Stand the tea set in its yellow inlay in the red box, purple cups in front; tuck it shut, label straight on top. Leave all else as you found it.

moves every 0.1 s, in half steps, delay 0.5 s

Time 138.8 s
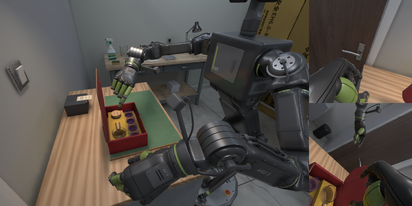C533 R468578370460585465508465407040t515509624i515585625m507544574r490540566l479539559e499557482 L481581302446567551569500572020t515477624i515429625m506456574r490460566l479461559e591586305

R486462510487534494500 L507512549498514500500
R486462510487534494500 L508518572498518498500
R484462510487536494500 L508520586498522498500
R481462509487534494500e496488471 L507522592498526500500
R479464509487534494500e496484469 L509524592498526500500
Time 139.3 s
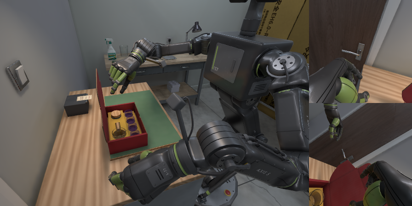C533 R465567373454583468476454414040t515509624i515585625m507544574r490540566l479539559e499559482 L481581303447567552570500572020t515477624i515429625m506456574r490460566l479461559e591586305

R477466507487534494500 L509526592498524498500
R473470504485534494500 L507526592498524498500
R471474504487534494500 L506526588498526498500
R469480502487534494500 L505524579498524500500
R470486500488530496500 L503522565498518500500
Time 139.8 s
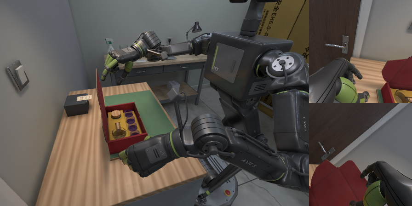C533 R460557375450583474447447434040t515509624i515585625m507544574r490540566l479539559e499558475 L483586322457568559581500558020t515477624i515429625m506456574r490460566l479461559e592590308

R478494499492522497500e502490472 L502516545500512500500
R486498500494514497500e500486484 L500508526500508500500
R494498501496508499500e499488492 L500504512
hold
hold
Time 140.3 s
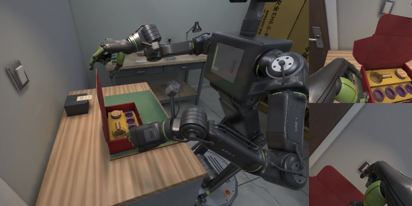C533 R452550375448583480426444462040t515509624i515585625m507544574r490540566l479539559e499555465 L485594346473570566593500538020t515477624i515429625m506456574r490460566l479461559e589595313

hold
R502504502t500505500i500495500 L501502504
R502510502 L499510504
R499516504i500495500 L499518506
R500522502t500504500i500495500 L499520506
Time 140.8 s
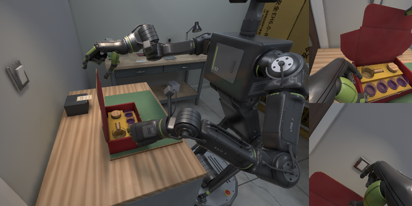C533 R448550375447583482421444474040t515509624i515585625m507544574r490540566l479539559e499553461 L485597352478570567595500531020t515477624i515429625m506456574r490460566l479461559e587597315

R500524502i500495500 L501518506
R502518502t500504500i500495500 L501512504
R502512502t500504500i500494500 L502508502
Rt500504500i500495500 L502506502
Rt500504500i500494500 L502506502498500500500
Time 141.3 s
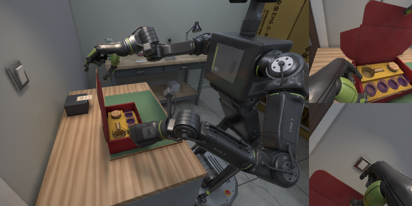C533 R448552375447583482421444474033t515513624i515580625m507544574r490540566l479539559e499554461 L484600353478570567595500531020t515477624i515429625m506456574r490460566l479461559e588597315

Rt500504500i500494500
Rt500504500i500494500 Lt498500500
Rt500504500i501494500
Rt500504500i501494500
Rt500504500i501494500 Lt497500500
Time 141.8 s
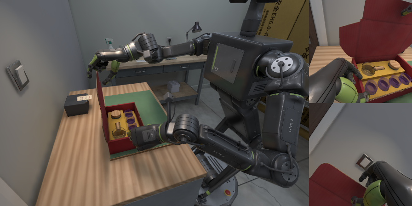C533 R447556374447583482421444474024t515519624i515572626m507544574r490540566l479539559e499557462 L484603353477570568595500532020t516478625i515429625m506456574r490460566l479461559e589599316

Rt500504500i500494500 Li499500500
Rt499505500i500494500
Rt499505500i500494500
Rt500505500i501494500 Lt496500499
Rt500505500i501495499 Li499499500
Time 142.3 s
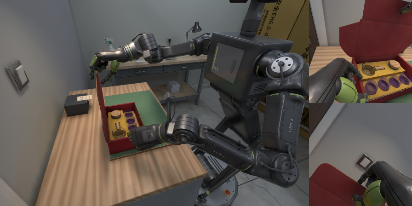C533 R447556374447583482421444474015t515524624i516564626m507544574r490540566l479539559e499557461 L484603353477570567595501531020t516478625i515429625m506456574r490460566l479461559e589599316

Rt500505500
Rt500503499i500496499
Rt501509497i501490497m500500498r500500499l500501499 Lt498499500i500501500
Rt502514495i503483493m500500497r500500497l500500497 Lt500493499i501507499m500500499r500499499l500500499
Rt502517494i504482492m500500497 Lt500487498i502513497m500500497r500500497l500500497
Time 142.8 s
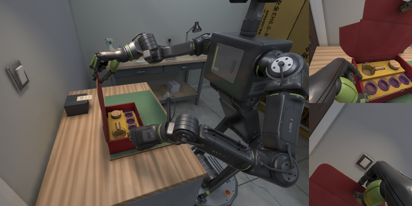C533 R447556375447583482421444474002t515531624i516554626m507544574r490540566l479539559e499557461 L484603353477570567595501531020t516478624i515429625m506456574r490460566l479461559e589599316

R500500502t502518494i503483493m500500497r500500497l501500497 Lt500484497i502515496
Ri503486494m500500497r500500497 Lt499491499i500506499m500500497r500500497l501500497
R502498502m500500497l501501498 Lt498500500i499497501m500500497r500500497
Rm500500497r500500497l500500498 Lt498506501i499492502m500500497r500500497l500499498
Lt498507501i499491502m500500497r500500497l500500498
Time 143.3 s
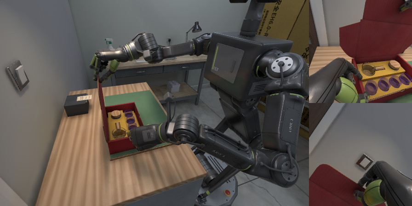C533 R447556375447583482421444474000t515533624i517551626m507544573r490540565l479539559e499557461 L484603353477570567595501532021t516478624i515429625m506456574r490460566l479461559e589599316

R502502502499500504500i502488495m500500497r500501497l500500498 Lt498507501i499492502r500499498l500499499
R507502505497500510500 Lt498506501i499493502m500499500r500498500
R517504506496500516500m500500497l500501498 Li499493502m500500502r500499501l500500502
R531512508493500523500m500501498r499501499 Lt498504501m500500503r500500502
R541522512492500531500 Lr500500502l500501503
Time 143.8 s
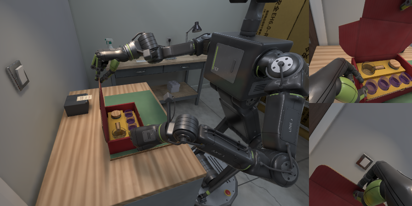C533 R448556375448583482421445474000t515532625i517547624m507544568r490540560l479540554e499557461 L484603353477571567595500532003t517467622i517441623m507456569r490460561l479460555e589599316

R543534512491498533500 Lm500500502r500500502
R537546509492498531500t501520493i496488494r500501499l500501500e512546530 Li499498500m500500502r500500502
R527556506492500531500 Lt498502500
R518562504492500531500 Ll501500501
R507566507492500531500t504517494i501489496r500501499 Lm500500501r500500501
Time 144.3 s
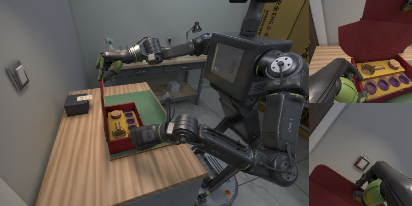C533 R451556376439577480427436477000t517532625i524546624m507544564r490541557l479540552e500561464 L484603354477571567595500531014t517474624i516433625m507456569r490459561l478460555e589599316

R499564504492500531500 Li499498500
R492564501491502533500e520538501
R488564500491502533500
R484558500492500529500t504516494i503483493
R484548500495500522500
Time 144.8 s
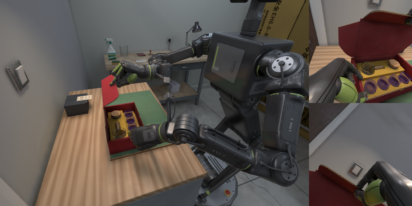C533 R459563378421555473447417483000t514535624i517546624m507545563r490542556l478541551e503573471 L484603354477570567595501531016t517475624i516431625m507456571r490459563l478460557e589599316

R494524503500500502500 Lm500500501
R505500505506500483500t502515495i502477491
R511480508510502469500
R513466508513502463500e484474514
R509456507513500462500e481464507
